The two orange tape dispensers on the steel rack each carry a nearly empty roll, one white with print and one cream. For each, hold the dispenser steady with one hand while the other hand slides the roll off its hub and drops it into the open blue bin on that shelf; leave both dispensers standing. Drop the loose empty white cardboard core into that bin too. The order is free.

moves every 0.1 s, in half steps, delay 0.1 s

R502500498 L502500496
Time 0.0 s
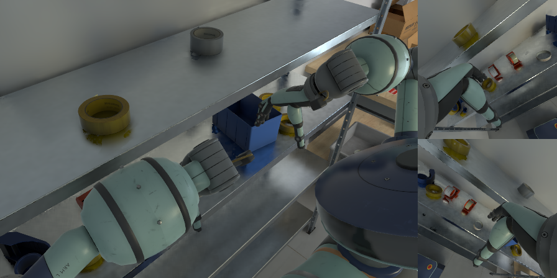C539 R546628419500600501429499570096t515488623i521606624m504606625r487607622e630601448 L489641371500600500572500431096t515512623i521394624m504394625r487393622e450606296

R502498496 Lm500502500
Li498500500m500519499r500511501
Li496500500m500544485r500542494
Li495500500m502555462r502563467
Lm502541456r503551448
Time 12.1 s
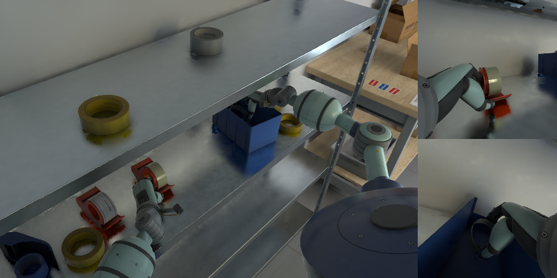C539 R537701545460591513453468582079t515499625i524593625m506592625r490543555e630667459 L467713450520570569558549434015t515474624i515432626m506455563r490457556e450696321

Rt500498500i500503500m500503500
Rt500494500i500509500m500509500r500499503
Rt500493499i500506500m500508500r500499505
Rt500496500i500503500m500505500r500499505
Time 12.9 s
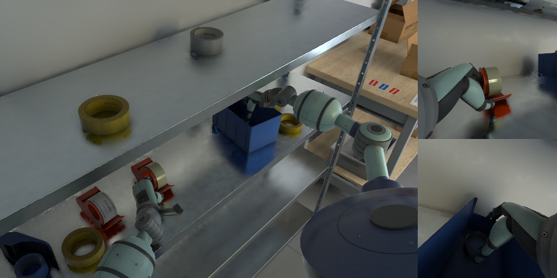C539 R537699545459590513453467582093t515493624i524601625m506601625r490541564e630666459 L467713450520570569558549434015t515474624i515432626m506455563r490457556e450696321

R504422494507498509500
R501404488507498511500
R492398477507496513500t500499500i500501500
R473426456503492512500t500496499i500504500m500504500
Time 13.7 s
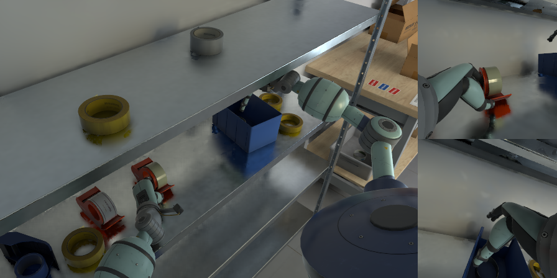C539 R524676527446584509451460577096t515487623i524606624m506606626r490541566e633661458 L467713450520570569558549434015t515474624i515432626m506455563r490457556e450696321

R435508407488488505500e461492509
R435508407487488507500
R435510407487488507500
R437510409488488505500
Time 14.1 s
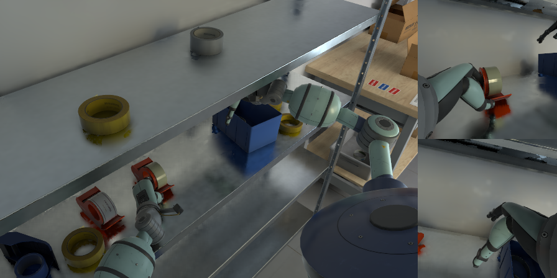C539 R510678507442582497446465576096t515487623i524606624m506606626r490541566e630660458 L467713450520570569558549434015t515474624i515432626m506455563r490457556e450696321

R435510407488488505500
R435508407488490505500
R435508409487490507500e439496509
R435518411490490505500
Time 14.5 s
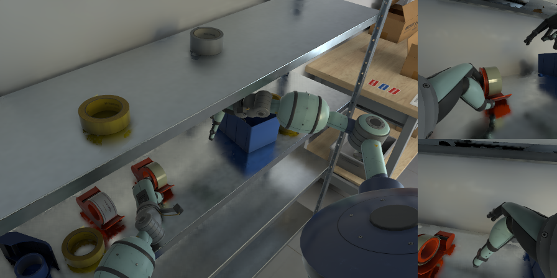C539 R497680490440579486442469575096t515487623i524606624m506606626r490541566e622660460 L467713450520570569558549434015t515474624i515432626m506455563r490457556e450696321

R435528413492490505500 Lt505478493
R438540423494492504500
R445548433494496504500
R460542453
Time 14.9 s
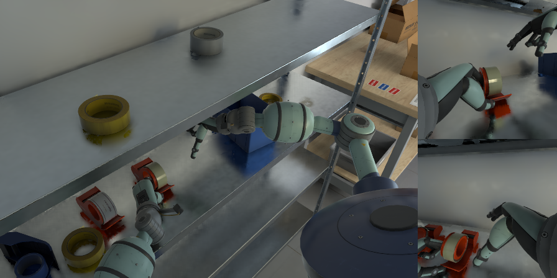C539 R483686473439576478438472573096t515487623i524606624m506606626r490541566e612663461 L467713450520570569557549434015t515474624i516432626m506455563r490457556e450696321

R474532468
R489516483
hold
R502500498500498500500
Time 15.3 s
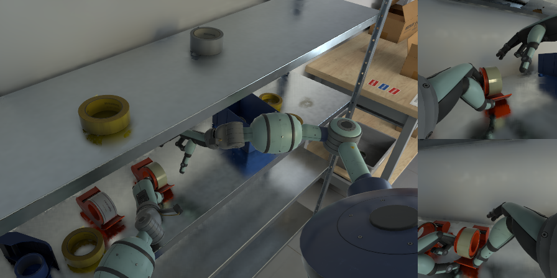C539 R478692468439575477438472573096t515487623i524606624m506606626r490541566e608666462 L467713450520570569557549434015t515474624i516432626m506455563r490457556e450696321

hold
hold
R493506491
R483516485500498500500 Lt505473491i504527490
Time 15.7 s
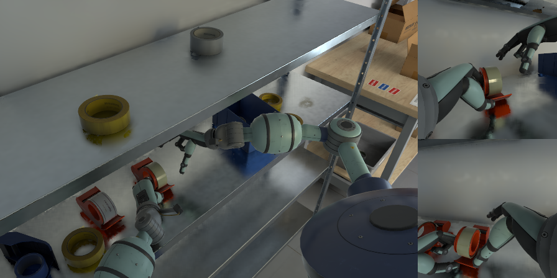C539 R477693468439575476437472573096t515487623i524606624m506606626r490541566e607666462 L467713450520570569557549434015t515474624i516432626m506455563r490457556e450696321

R468532477500496500500 Lt504472490i504529489
R458540475502496500500
R460540475
R470534480500498500500t500504501i499498501m500499500
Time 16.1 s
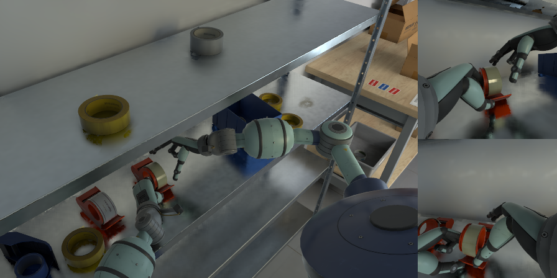C539 R470699464439576475435472571096t515487623i524606624m506606626r490541566e599670461 L467713451520570569557549434015t514474624i515432625m506455563r490457556e450696321

R481526484500498500500t500507502i499495501m500495500
R489520489t500510501i500492501m500492500 L502500498
R494510494t500509501i500490500m500490500
Rt500500501i500490500m500489500
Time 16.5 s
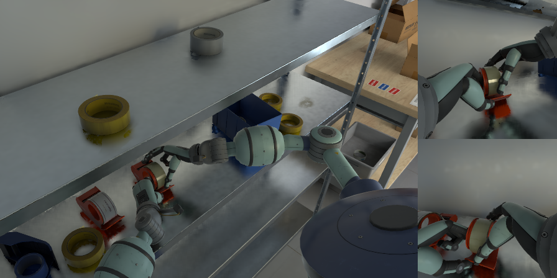C539 R466704461440576475435472570092t515492623i524598626m506600625r490541566e596673461 L467713450519570569557549434014t514473624i515432626m506455563r490457556e450696321

Ri500497500m500489500
Rt500507503m500499500
Rt500520504i500495501m500497500r500500498
Rt499531503i499488501m500491499r500500497
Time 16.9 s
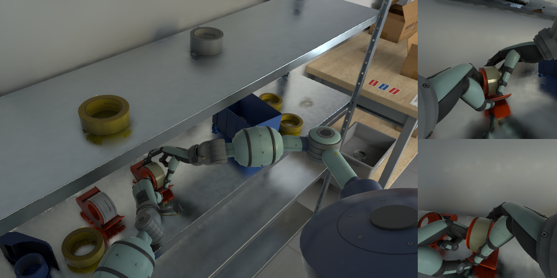C539 R465705462440576475435472570086t516494625i524594625m506594625r490541566e596673461 L467713450519570569558549435014t515473624i515432626m506455563r490457556e450696321

Rt499528502i499486501m500487499
Rt499526501i499484501m500485499r500500497
R508502505r500500497
R517502511
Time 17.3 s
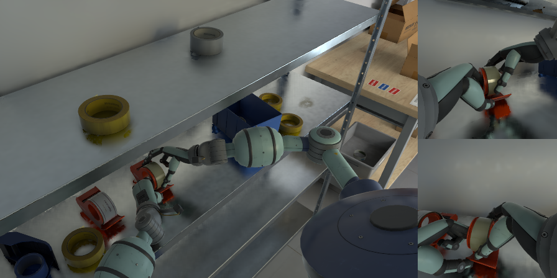C539 R466705462440576475435472570080t516499626i524593626m506594625r490541562e596673461 L467713451519570569558549435014t515473624i515432626m506455563r490457556e450696321

R526502520r500501497e502488502
R532500527e506488500
R534500529
R532500527r500501498
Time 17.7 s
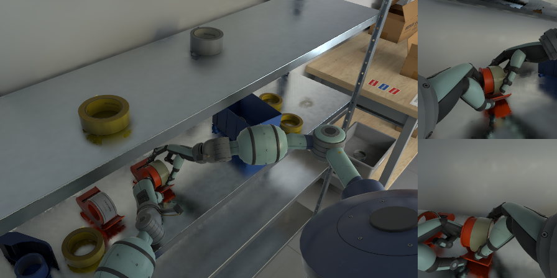C539 R471704467440576475435471570079t515499626i524593626m507593625r490542558e601671462 L467713451520569569558549435014t515473624i515432626m506455563r490457556e450696321

R527504518
R521500514
R512498505t501525501r500501499
R506498498
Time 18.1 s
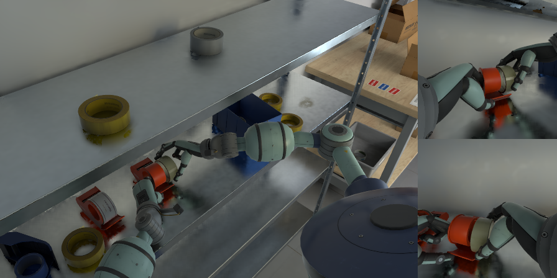C539 R475705471440576475435472570079t514499626i524593626m507593625r490542557e605670462 L467713450520570569558549434015t515473624i515432626m506455563r490457556e450696321

hold
hold
R504486496
R506470498 Lt503478493i503522493
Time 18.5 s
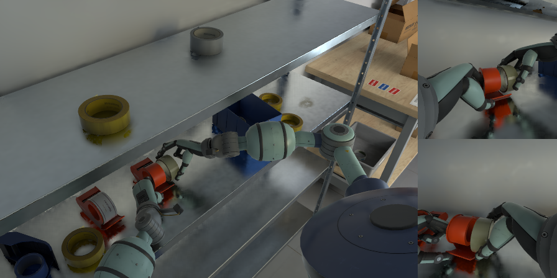C539 R475704471440576475435472570079t514499626i524593626m507593625r490543556e606670462 L467713450520570569558549434015t515474624i515432626m506455563r490457556e450696321

R508444501498502500500 Lt501492498i501508498
R512422505498504500500 Lt500501500i500499500
R523406514500504500500t502525501i499485500m499486499
R538404525500504500500
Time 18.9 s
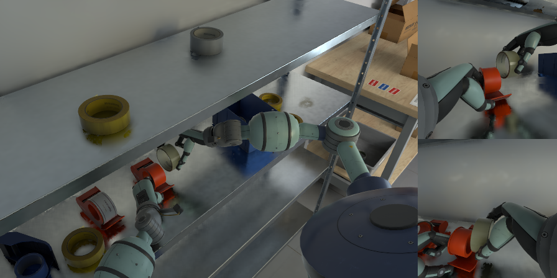C539 R478689473439576476436472572079t514499626i524592626m506593625r490543556e608662461 L467713450520570569558549434018t515475625i515430626m506455563r490457556e450696321

R555416540500506500500 Lt500501500i500500499
R568438556498508500500e528480496 L502498496t500503500i500498500
R575462566498510500500e532492497 L495494490t500507500i500494500m500501503r500501503
R581480571500510500500e534504497 L485486481t500509500i500490500m500501506r500501505
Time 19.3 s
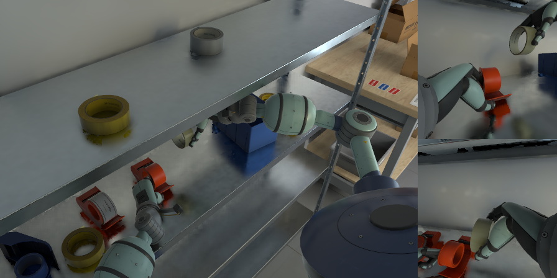C539 R491675485438575478441473576079t515498625i524592626m506593626r490543556e619657460 L466713450520570569558548434022t515478625i515427626m506455563r490457557e450696320

R583490571500508500500e534512497 L487474463500498500500t500506500i500494500r500501505
R585492573500508500500e530514496 L492466443498498500500i500499500m500500506r500501505
R585492573500510500500 L500456428m500500506r500501505
R583494571498510500500 L502456418r500501504
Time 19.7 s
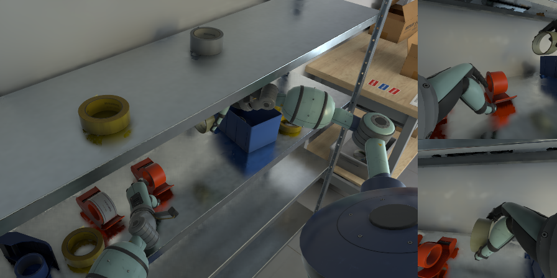C539 R508674501436575483446472579079t515498625i523592626m506593626r490543556e631659458 L464706439519570568558548434030t515484625i515422626m506456571r490459564e446691310

R583494571498510500500 L487462413500498500500e483470430
R583494573500510500500 L465472411500496500500t500499500r500501501e486470419
R583494573500510500500 L443482411500494498500e493476413
R581494573500508500500t502524501 L431490414500494498500e499480414
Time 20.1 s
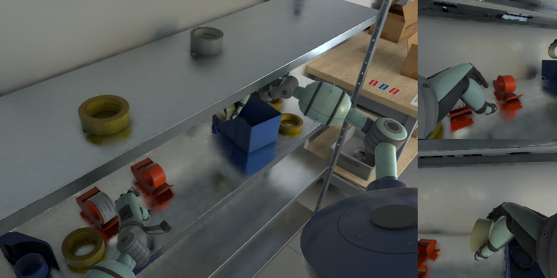C539 R525673517435575486452473583079t515498625i523592626m506593626r490543556e638662456 L457700421517570569561548436029t515484625i515423626m506456574r490460566e443685291

R575494566500508500500 L422496420500494500500e504482424
R568492558500508500500 L417500429500494500500e507482438
R551494542500506498500 L413508453e505486468
R530496524500504500500 L417516481500496500500e498488500
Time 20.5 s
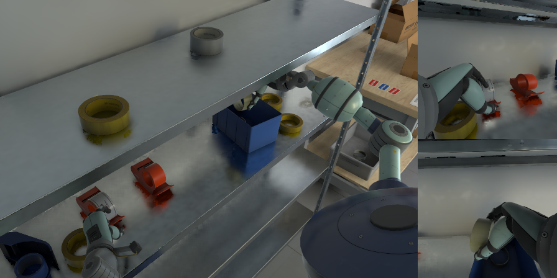C539 R539671530435575489456473586079t516498625i523591626m506592626r490543556e640662455 L439700407515570570563548439029t515484625i515423626m506456574r490460566e445681275

R513500509 L438518499
L461512507
R502496498 L486504505
hold
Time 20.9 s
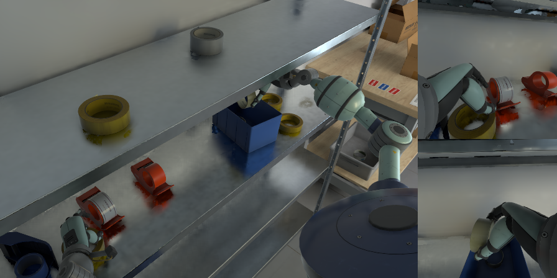C539 R541672532434575490457474586079t516498625i523591626m506592626r490543556e640663455 L429703408514570570564548440029t515484625i515423626m506456574r490460566e444680275

hold
L504500498
Rt500524501m499488499
hold
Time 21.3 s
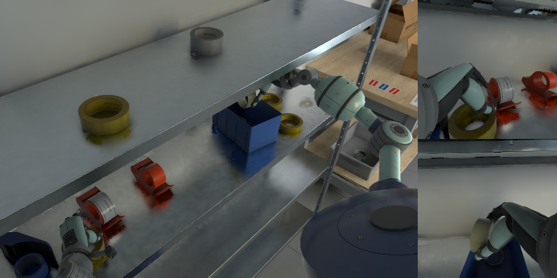C539 R541672532434575490457474586079t515498625i523591626m506592626r490543556e640663455 L429703408514570570564548440029t515484625i515423626m506456574r490460566e444680276

L504500500
hold
hold
hold
R502510496500500498500 L506510504
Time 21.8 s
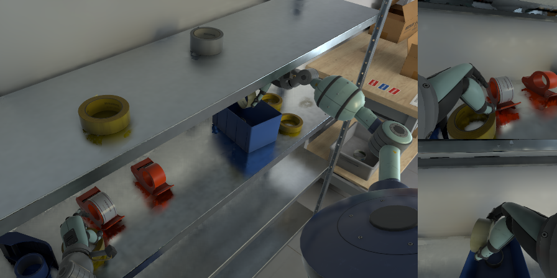C539 R541672532434575490457474586079t515498625i523591626m506592626r490543556e640663455 L429703408514570570564548440029t515484625i515423626m506456574r490460566e444680276

R502524496498500496500 L507520513502498500500
R502546496496500496500 L510532523
R500562496496500494500 L514538529502496500500
R502574496497502492500 L516536527
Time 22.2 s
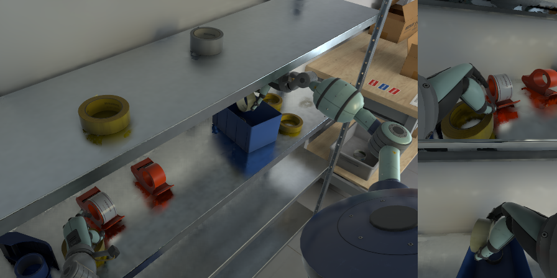C539 R541679532437576489456476587079t515498625i523591626m506592626r490543556e641665455 L430708412513569571564548441028t516483625i515423626m506456574r490460566e444687281

R502570496497502492500t500518502i500489501m500491500 L518526524t499498500i500502500
R502554496t500506501i500496500m500497500 L519512518t500495500i500505500
R502534496498500498500t500499500i500501500m500501500 L517506513t500492500i500509500
R502514496498500498500 L511502507t500490500i500510500
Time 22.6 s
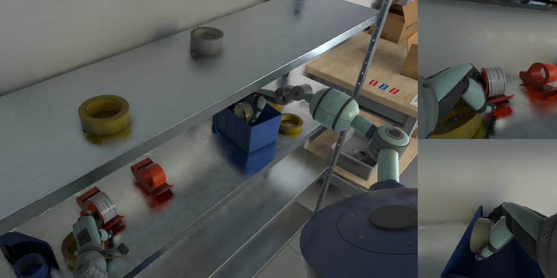C539 R541693532440579488456480587081t515496625i523592626m506592626r490543556e641668455 L433713417512569571565549442024t515480625i515426626m506456574r490460566e445692285

R502502496i500501500m500501500 Lt500489500i500511500
Rt500500501i500501500m500501500 Lt500496499i500505499
Rt500498500i500503500m500503500 Lt501486495i502515495m500500498r500499498
Lt502475491i504525490m500500497r500500497
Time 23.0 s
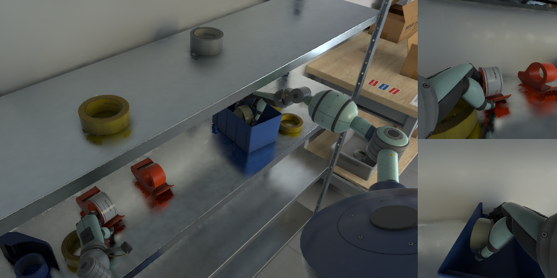C539 R541694532441580487455481588084t515495625i523594626m506594626r490543556e640668456 L434713418512569571565549442017t515476625i515431626m506456574r490460566e445692285

Rt500498500i500504500m500504500r500499502 Lt503472490i504527489m500500497r500500497
Rt500499500i500504500m500505500r500498506 Lt503471491i504528490m500500497r500500497
Rr500498506 Lt504471490i504527490m500500497r500500497
Rr500499505 Lm500500497r500500497
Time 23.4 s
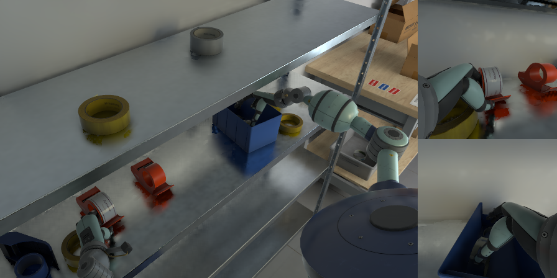C539 R541694532441580487455481588092t515493624i523599626m506600626r490541560e640668456 L434713418512569572565549442015t513475624i515433625m507456570r490460562e445692285

Ri500501500r500499504 Lm500500497r500500497
hold
L502504498498498498500t505471490m500500497r500499497
Rr500500501
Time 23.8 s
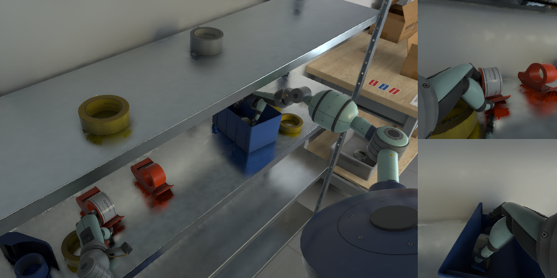C539 R541694532441580487455481588094t515492624i524601626m506601626r490540565e640668456 L434713418512568572565550443015t513475624i515433625m507456566r490459558e445693285

Rr500500501 Lm500500497
Lt506471490m500499498r500499499
R502488496502500502500e473492510
R502476496502500504500
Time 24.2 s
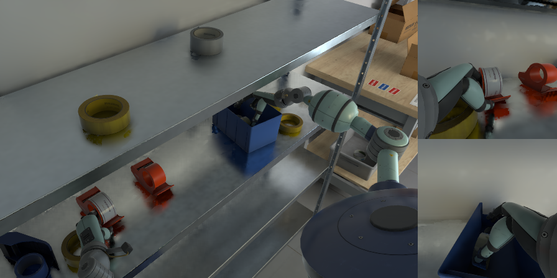C539 R541694531441579487455481587094t515492624i524601626m506601626r490540566e640667455 L434713418512568572565550443015t513475624i515433625m507455563r490458556e445693285

R500450496504500506500 L502502498
R497430492505498508500
R476430470507496511500
R452448444505494508500t500498500i500502500m500502500
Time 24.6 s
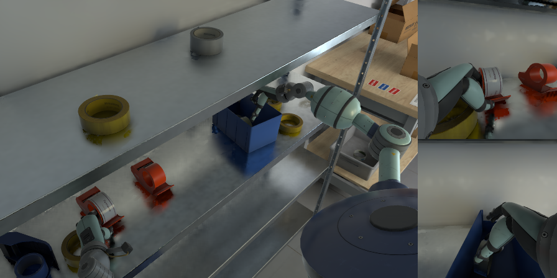C539 R540683531437577489456476586094t515492624i524601626m506601626r490540566e641665455 L434713418512568572565550443016t513475624i515433625m507455563r490458556e445693285

R436474427504492504500t500495499i500505499m500505500
R428494422504492500500
R424502418502492500500
R426504418502492500500e453490516
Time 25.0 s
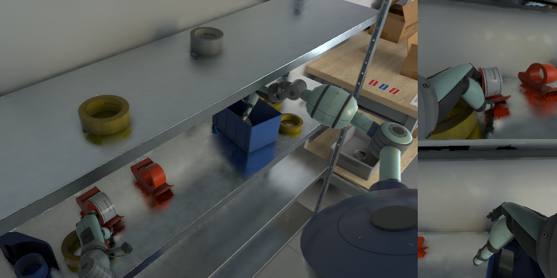C539 R526678516436575488452472583096t515489623i523604625m506605626r490540566e639663456 L434713418512568572565550443016t513475624i515433625m507455563r490458556e445693285

R426504418502492500500e449486516
R426504418502492500500e440486517
R424504418502492500500e436490517
R424504418502492500500e432494517
